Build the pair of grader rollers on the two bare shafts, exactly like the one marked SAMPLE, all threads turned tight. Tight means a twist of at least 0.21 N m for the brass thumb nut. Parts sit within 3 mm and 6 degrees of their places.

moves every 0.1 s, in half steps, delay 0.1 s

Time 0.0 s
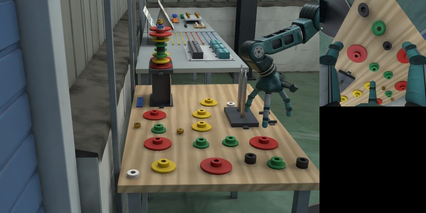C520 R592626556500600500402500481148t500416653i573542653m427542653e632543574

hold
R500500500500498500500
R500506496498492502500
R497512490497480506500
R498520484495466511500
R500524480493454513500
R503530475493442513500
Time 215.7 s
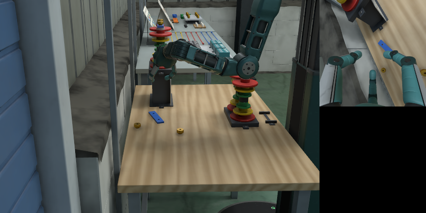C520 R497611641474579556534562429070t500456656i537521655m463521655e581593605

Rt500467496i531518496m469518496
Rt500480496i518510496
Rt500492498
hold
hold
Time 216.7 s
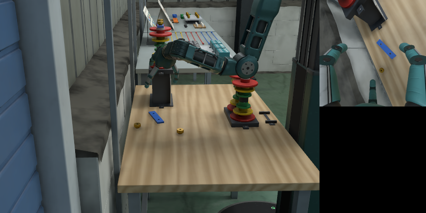C520 R496615643477583550541555427129t500428653i564537653m437536653e580593606

R490538516484488482500t500505500i491495500m510494500
R490538516484488484500t500504500i491495500m510494500
R490538516483488485500t500505499i491495499m510494500
R492536515483490485500t500507499i491495499m510494500
R492538515483490486500t500508500i490494500m510494500
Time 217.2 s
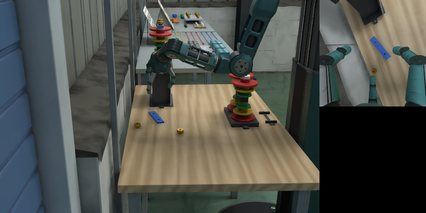C520 R494625646486593534556536425102t500437652i551529652m452528652e576592609

R492536515482490489500t500508500i489494500m510494499
R494536514482490491500t500508500i489494499m510494495
R494536514482490491500t500508500i490494494m510494490
R493538513481488491500t500508500i490494490m506497493
R495536512481488491500t500511497i495497493m504498494
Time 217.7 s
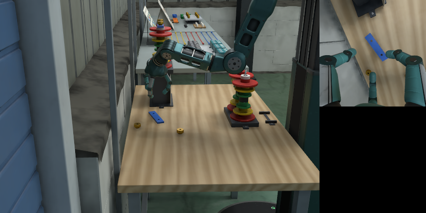C520 R492636650493598517566517427069t500449652i534520647m467519644e571590614

R495536512481488491500t500512493i497498495
R495534512481486491500t500510491i501500500m501500500
R497528509483488493500t500502502i496497497m504498498
R498518507488492495500t500500501i500500499m500500499
R499508503493494498500t500502498i499500500m501500500
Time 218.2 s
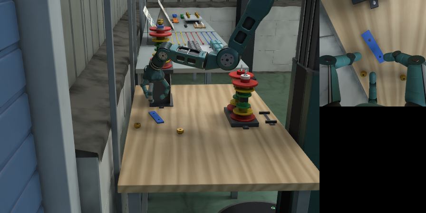C520 R491644652500600501574501433055t500460649i530517642m470517641e567588619

Rt500506495i496498499m503498499
Rt500501496i501500500m499501500
R502500499t500500497
hold
hold
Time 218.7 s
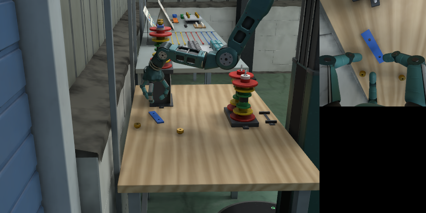C520 R491644652500600500575500434054t500464642i530518642m470518641e567588619

R500510500
R502520499
R500532500
R500538500
R500538500
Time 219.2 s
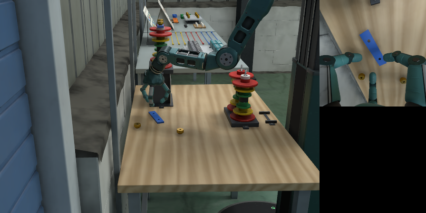C520 R491650652500600500575500434055t500464642i531518642m469518641e567588619

R500538500
R500538500500502500500
R499536498
R499534498
R500532500
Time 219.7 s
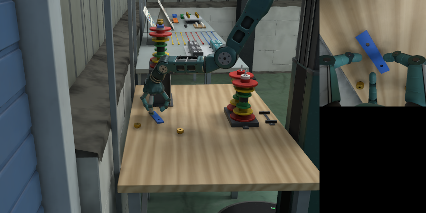C520 R491660652500600500574500433055t500464642i531518642m469518641e565587620

R500530500
R500524500t500501499
R500518500i500500499m501500499
R500514500t500502498i498499497m502499497
R500512500t500502499i498499499m502499499
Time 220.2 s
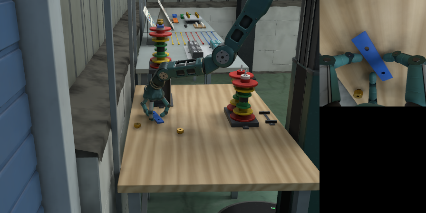C520 R491666652500600500574500433053t500465640i530518641m470517640e563586620

R502510499t500503499i495497498m505497498
R504510499t500505499i493496498m507496498
Rt500505499i492496498m507496497
Rt500504499i494497498m505497497
Rt500504496i494496495m505497495
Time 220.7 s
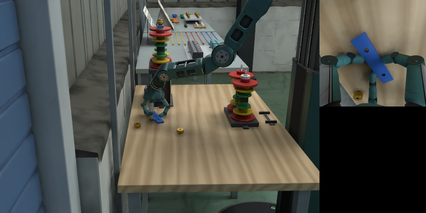C520 R491667652500600500574500433042t500470638i526515638m475514638e563586621

hold
hold
R499498498
R500494500
R500490500
